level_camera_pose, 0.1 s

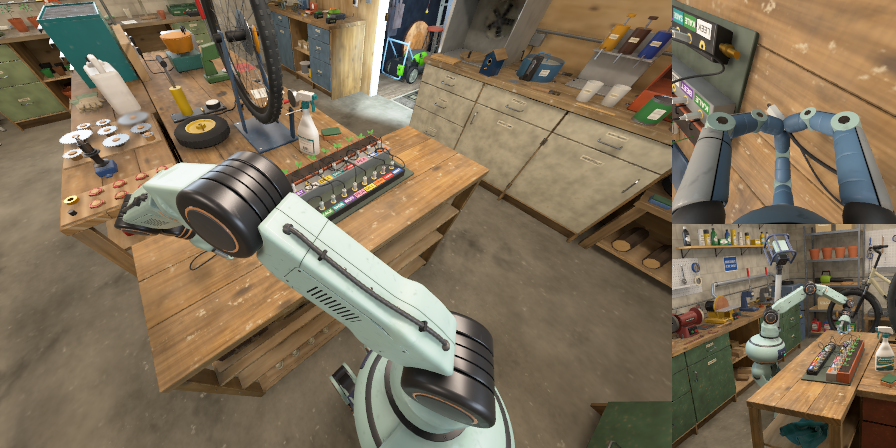R -281 561 380, 50 82 28, -71 57 -41, 3, tips 0 -9 129, 9 3 131, -9 3 131. Base. Camera 1510, 0 78 63, 100 0 0
R430640345550582528429557459003t500500500i500500500m500500500 B500500500

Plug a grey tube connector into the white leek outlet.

R430640345550582528429557459000t500503499i490496494m510497494
